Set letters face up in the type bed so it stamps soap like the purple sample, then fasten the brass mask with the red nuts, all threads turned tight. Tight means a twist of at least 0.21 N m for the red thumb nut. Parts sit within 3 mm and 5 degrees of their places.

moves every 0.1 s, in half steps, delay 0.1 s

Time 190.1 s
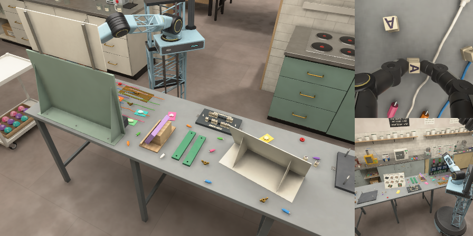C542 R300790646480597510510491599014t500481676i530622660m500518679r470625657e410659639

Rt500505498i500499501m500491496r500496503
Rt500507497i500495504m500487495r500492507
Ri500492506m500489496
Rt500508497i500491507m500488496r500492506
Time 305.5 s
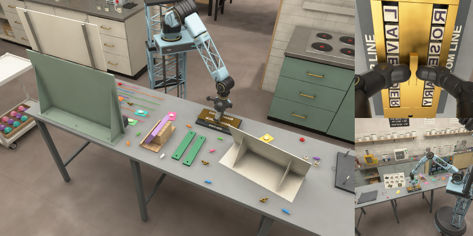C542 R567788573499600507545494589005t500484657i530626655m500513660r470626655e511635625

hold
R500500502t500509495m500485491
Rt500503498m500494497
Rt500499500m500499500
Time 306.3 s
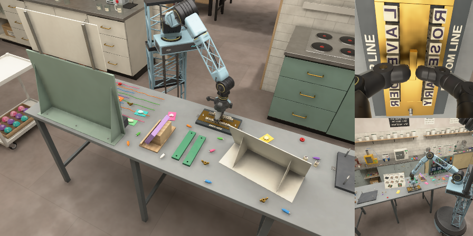C542 R567788573499600507545494589007t500483657i530626655m500514660r470626655e511635625

Rt500489503
Rt500489503i500499501
R498502500t500491502
Rt500492502
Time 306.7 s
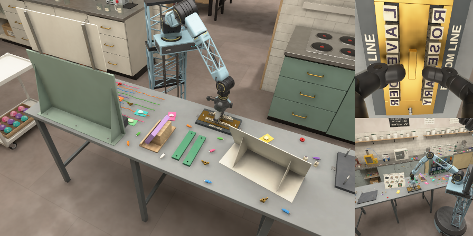C542 R568787574499600507545494589024t500475657i530625656m500522660r470625656e511635625

hold
hold
Rt500497502
R498500500t500498502
R500490500t500499502
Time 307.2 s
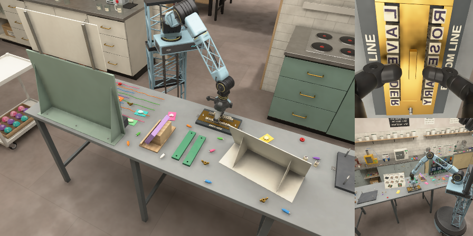C542 R567787573499600507545494589028t500471657i530625657m500522660r470625656e511634625

R500478500t500500502
R500462500t500504500
R500450500t500505499
R500454500t500505499
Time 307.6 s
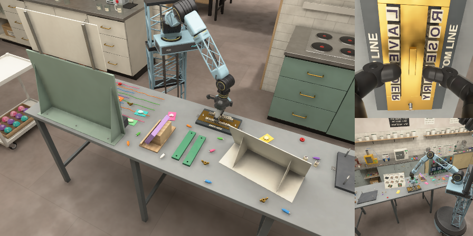C542 R567783573499600507545494589029t500470659i530625657m500522660r470625656e510632626

R500466502
R498482500t500502499
hold
R500500500
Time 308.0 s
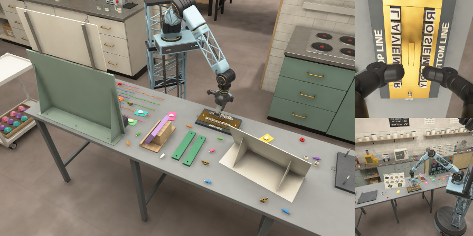C542 R567775574499600507545494589024t500475658i530625657m500522660r470625656e508627629

hold
hold
hold
R500484500t500496500m500504500
R496466501t500493500m500507500
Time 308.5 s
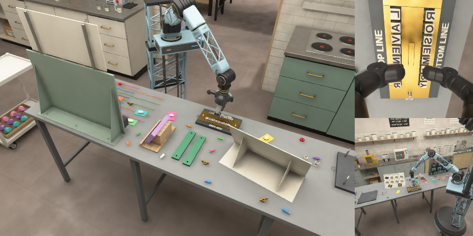C542 R567775574499600507545494589024t500475658i530625657m500522660r470625656e508627629

R475454513500506500500t500492500m500508500
R449454528500514500500
R418468542500536500500t500497500
R397484552500560498500m500501500
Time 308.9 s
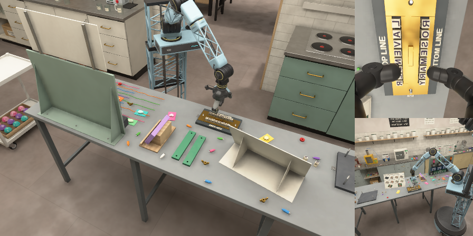C542 R562767576500600507549494587038t500468658i530625657m500530660r470625656e504619634

R395496551502576498500
R406498548502582500500
R413502545502586500500
R417502544500586500500e495460542
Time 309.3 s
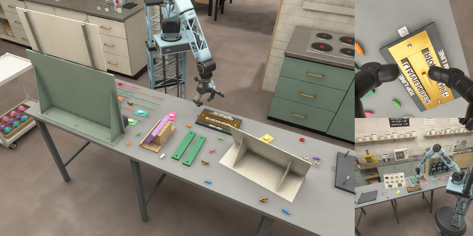C542 R541765587504600506586494550040t500467658i530625657m500531660r470625656e496607643

R415502543500586502500
R415502543500586502500
R415502543502586500500
R415502543502586500500
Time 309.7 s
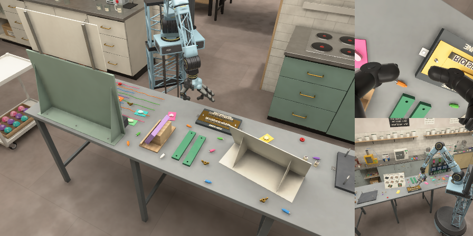C542 R523766596507600502599494487040t500467658i530625657m500531660r470625656e494599652

R417502544500584502500
R419502546500584502500
R417502544502586502500
R415504543502586502500
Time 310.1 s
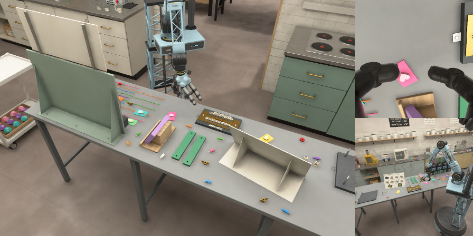C542 R505766606507600497571493430040t500467658i530625657m500531660r470625656e492594659

R418504542502584502500
R417502544500584502500
R417502544500586502500
R417502544502586502500
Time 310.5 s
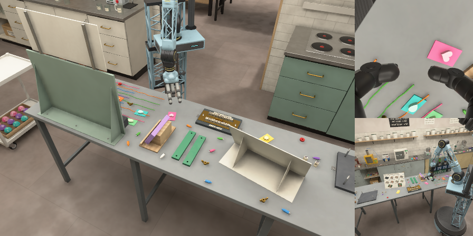C542 R487767615504600494514494401040t500467658i530625657m500531660r470625656e489591662

R418504542502586502500
R418504542502584500500
R417504544502584500500
R419504546502586502500
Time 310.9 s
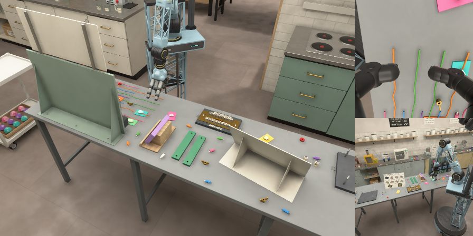C542 R468768624500600494450495413040t500467658i530625657m500531660r470625656e486590664

R421504547502586502500
R421504547502584500500e494508489
R419504546502584500500e495510487
R421502547502586502500e491512484
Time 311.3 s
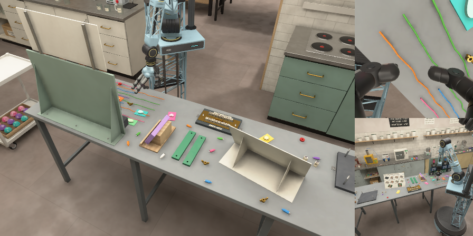C542 R451768634497600496408496461040t500467658i530625657m500531660r470625656e482590663

R420502549502586502500e490512481
R422504551502586500500e487516477
R422504551502586500500e485520472
R424504551502584500500e484522470
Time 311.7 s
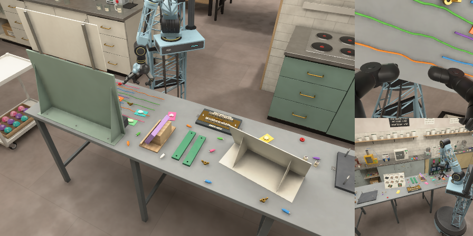C542 R434769645496600500403496525040t500467658i530625657m500531660r470625656e478593660

R423504553502584500500e480526467
R423504555502586500500e476530466
R426502558502586500500e473530466
R428504560502586500500e467534464
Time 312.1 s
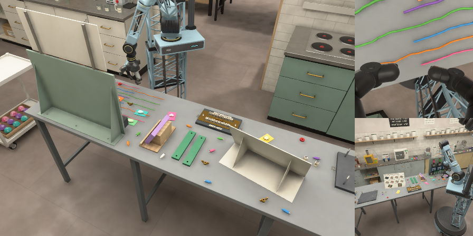C542 R417770657497600503439496579040t500467658i530625657m500531660r470625656e473598654

R428504560500586502500e460538465
R428506562502584502500e452542465
R422512569503582503500e442548465
R417520574505574505500e432558465
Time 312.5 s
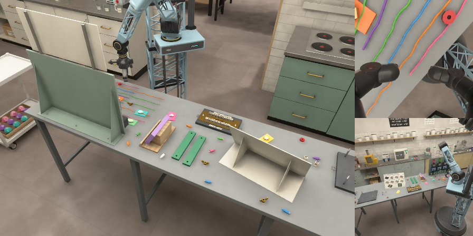C542 R402771670500600504499496600040t500467658i530625657m500531660r470625656e464606646

R422532567505554505500e424560472
R437540554503532505500e422554483
R464544533502514502500e439542491
R487538514e462528494
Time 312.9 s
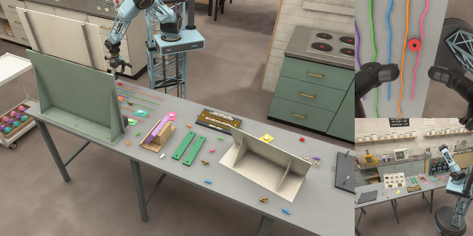C542 R385777684500600507540493591040t500467658i530625657m500531660r470625656e448618640

R500522502
R502506500500500502500
hold
hold
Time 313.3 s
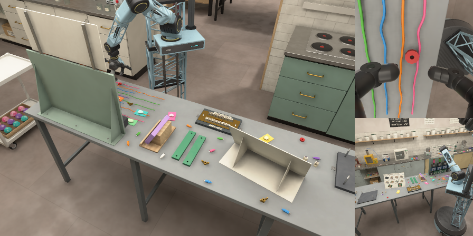C542 R384783686500600507542494591040t500467658i530625657m500531660r470625656e442622640

hold
hold
R500500498
hold
hold
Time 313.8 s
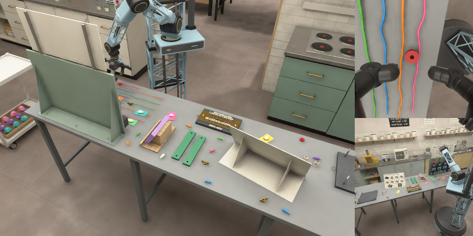C542 R384783686499600507542494591040t500467658i530625657m500531660r470625656e442622640

R502500500
hold
hold
R502524502500502500500
R503550503500506500500
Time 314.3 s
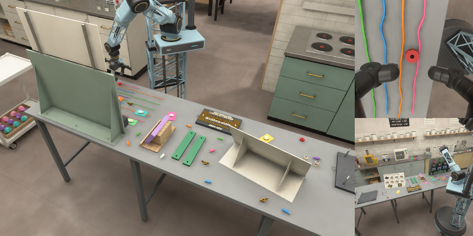C542 R384783686499600507542494590040t500467658i530625657m500531660r470625656e443622640

R502556502
R500548502
R500536502
R500528500
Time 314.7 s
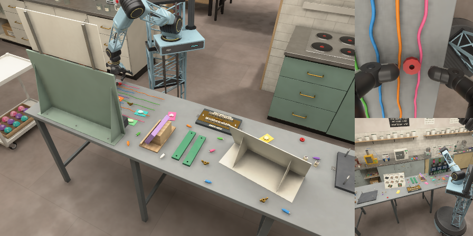C542 R385794686500600507544493589040t500467658i530625657m500531660r470625656e436630638

R498518500
R500510500
R502506502
hold
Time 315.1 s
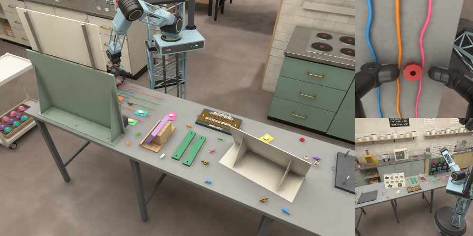C542 R384797686499600507544494589039t500468657i530625657m500531660r470625656e433633637

hold
Rt500501502m500498500
Rt500505501m500495500
Rm500495500
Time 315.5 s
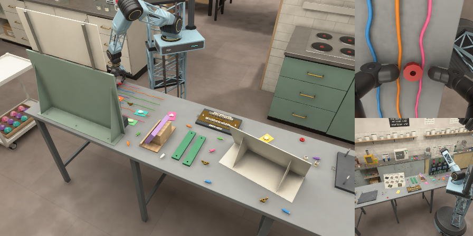C542 R384798686499600506544495589039t500468657i530625657m500530660r470625656e432632638

Rm500495500
R502504502t500503501m500495500
Rm500495500
Rt500502501m500495500
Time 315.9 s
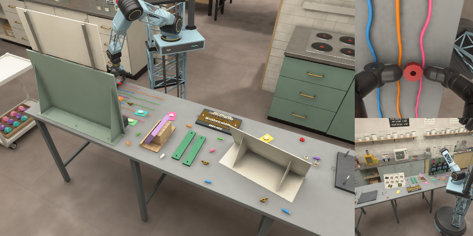C542 R384798686499600506544495589028t500472657i530625657m500524660r470625656e432632638

Rt500503501m500495500
Rt500500501m500499500
Ri500499501m500498498r500498502
Rt500502499i500494505m500495497r500495504
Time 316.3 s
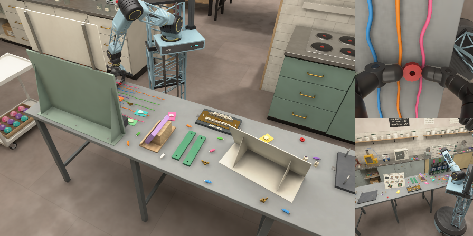C542 R384797686499600506544495589025t500473657i530625657m500521661r470625656e432632638

Rt500503499i500493506m500492496r500493506
Ri500492506m500493497r500492506
Rt500505499i500492506m500493497r500492506
Ri500492506m500493498r500492506
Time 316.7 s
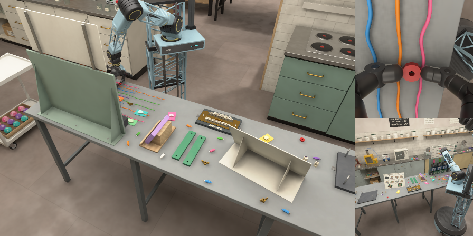C542 R384798686499600507544494589023t500473656i530617663m500519659r470618662e432633638

Ri500492505r500492505
Ri500492505r500492505
Ri500505496r500505497
Rt500503500i500505496r500505496
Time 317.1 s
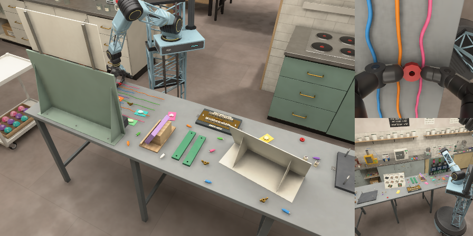C542 R384798686499600507544494589022t500473656i530608669m500519660r470608668e432633638

hold
Ri500505496m500493497r500505496
Ri500505496
hold
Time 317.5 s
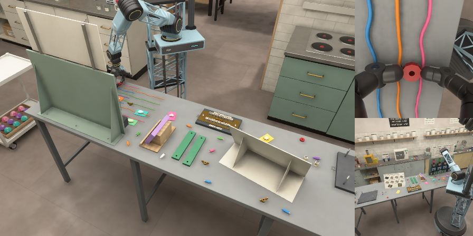C542 R384798686499600507544494589022t500473656i530615664m500519660r470616663e432633637

Rt500502500i500503498r500504497
hold
hold
hold
R502488500
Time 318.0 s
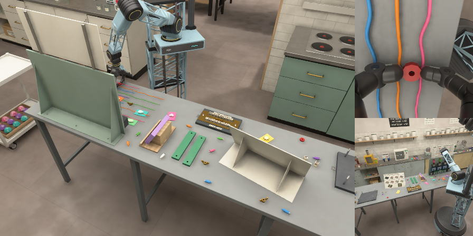C542 R384798686499600507544494589023t500473656i530619661m500519660r470621660e432633638

R502468500e524480501
R505440495500498500500i500502499r500502498e544458505
R513422486500492500500
R535416469500480498500i500502498
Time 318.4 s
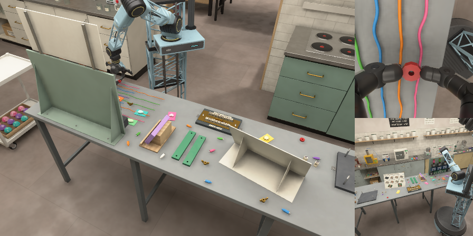C542 R385789685499600507543494590023t500472658i530620660m500519660r470622659e437628638

R557422451502466498500i500503497
R576440432502448498500r500499501
R590464421503434497500i500501499
R596486414503428497500
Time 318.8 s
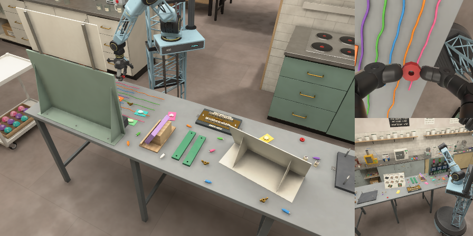C542 R398774674498600507514493599023t500472658i530623658m500518660r470622658e458612642

R598498412502428498500
R602502415502428498500
R605504420503428497500e581482513
R606504422501428496500e574484516
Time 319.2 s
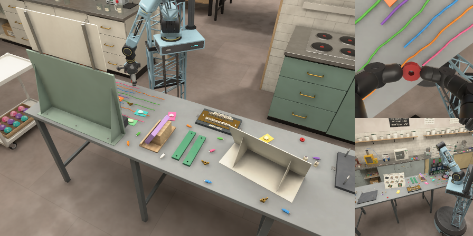C542 R419773655495600508461491592023t500472658i530623658m500518660r470622659e478604646

R606504424500428498500
R609504429500428498500
R611506431501428496500
R611504431501428496500
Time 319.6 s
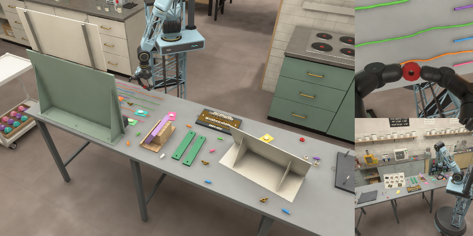C542 R442774639493600506419491558023t500472658i530623658m500518660r470622659e495601649

R612504436501428496500
R615504439501428496500
R613504438499430496500
R613504438499430496500
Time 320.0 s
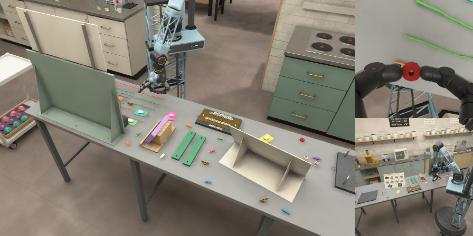C542 R467775625492600503401492507023t500472658i530623658m500518660r470622659e508601652

R613504440501428496500
R615504441501428496500
R615506441501430496500
R613504440501430496500
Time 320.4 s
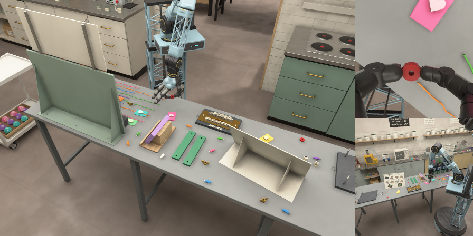C542 R492776612494600500411494454023t500472658i530623658m500518660r470622659e519602655

R615504441501428496500
R615504441499428496500
R615508441499430496500
R613512440501436496500
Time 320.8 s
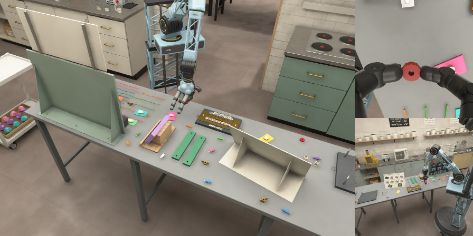C542 R516777599496600498447496415023t500472658i530623658m500518660r470622659e528605655

R610518442501442496500
R594528450501458496500
R573538462498476498500
R544542477498490498500e525540477
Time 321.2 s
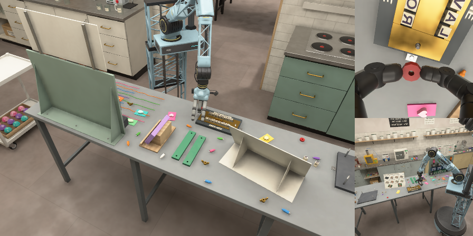C542 R539782588498600498483498402023t500472658i530623658m500518660r470622659e534613650

R519538490
R501522496
hold
hold
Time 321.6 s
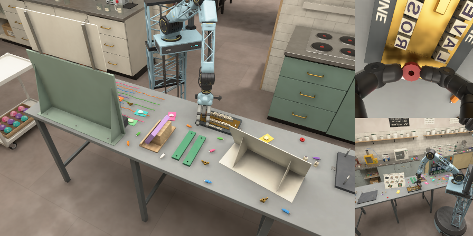C542 R543789586499600498485498401023t500472658i530623658m500518660r470622659e539620646

R500500502
hold
hold
R500492500
R500482500
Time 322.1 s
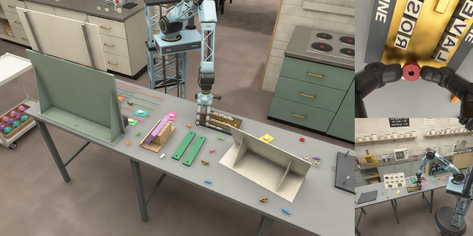C542 R543789586499600498485498401023t500472658i530623658m500518660r470622659e538620646

R498476498501500494500
R495474497504500491500
R495474495
R498478498
